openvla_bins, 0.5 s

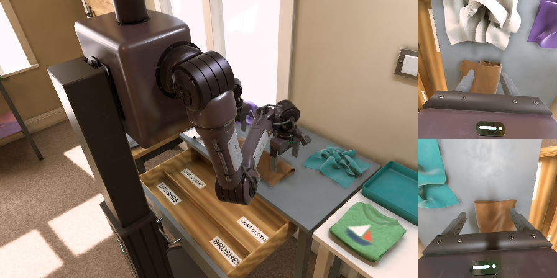R 276 79 1099, 12 79 60, -78 45 -43, 100. L 118 -29 1270, 13 78 61, 78 -46 43, 60. Base. Camera 1613, -10 -80 -59

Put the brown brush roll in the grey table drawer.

129 128 129 128 129 128 233 129 127 128 128 128 128 233 128 128 128
